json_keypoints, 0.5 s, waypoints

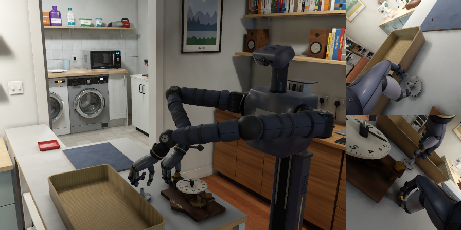R 495 -176 15, 0 0 -100, 99 11 0, 7, tips 15 32 124, 24 56 125, 6 53 125, -10 40 63, -21 39 57. L 664 -138 71, 0 0 -100, -85 52 0, 31, tips 15 -23 124, 24 -69 126, 7 -70 125, -10 -41 66, -22 -39 60. Base. Camera 1219 914 666, -54 -81 -25, -83 55 1
{"right": {"points": [495.1, -176.0, 134.7, 481.9, -177.8, 14.7, 508.8, -174.7, 14.7], "thumb": [15.2, 32.5, 124.3], "index": [23.8, 56.1, 125.2], "middle": [6.2, 53.1, 125.2], "ring": [-9.5, 40.3, 63.0], "little": [-20.8, 39.1, 56.7]}, "left": {"points": [664.3, -137.6, 190.6, 642.2, -124.7, 70.6, 686.2, -151.4, 70.6], "thumb": [15.3, -23.2, 124.2], "index": [23.9, -68.9, 125.6], "middle": [6.5, -70.4, 125.0], "ring": [-10.2, -40.6, 66.2], "little": [-21.7, -38.8, 59.5]}, "base": [0.0, 0.0, 0.000]}

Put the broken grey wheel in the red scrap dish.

{"right": {"points": [495.7, -176.0, 133.8, 486.1, -177.5, 13.8, 505.9, -175.2, 13.8], "thumb": [16.2, 42.4, 121.7], "index": [23.0, 52.3, 123.9], "middle": [5.9, 49.9, 123.5], "ring": [-9.4, 40.2, 57.5], "little": [-21.1, 40.5, 52.7]}, "left": {"points": [665.0, -137.5, 163.1, 650.6, -128.3, 43.0, 680.3, -146.3, 43.1], "thumb": [15.4, -30.4, 124.3], "index": [24.0, -57.2, 125.7], "middle": [6.5, -61.5, 125.0], "ring": [-10.3, -40.6, 65.5], "little": [-21.4, -38.7, 59.6]}}
